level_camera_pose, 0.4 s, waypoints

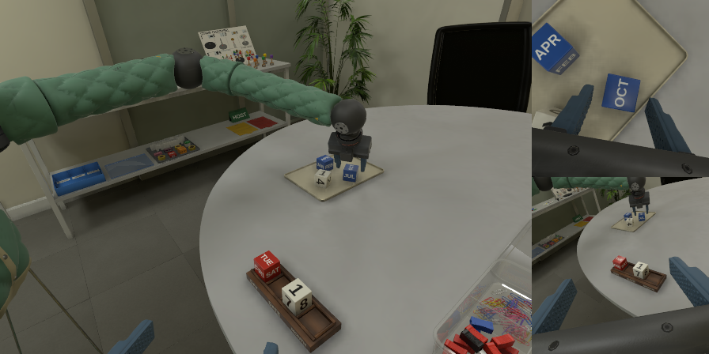R -75 267 160, 22 28 93, 97 -1 -23, 110. L 225 477 840, 18 90 39, 91 0 -42, 62. Base. Camera 535, -4 51 86, 100 7 0
R481567290522528593597499477110 L556619460518590539591500458062 B500500500

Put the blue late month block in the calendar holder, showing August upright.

L557625462518590540591500458062
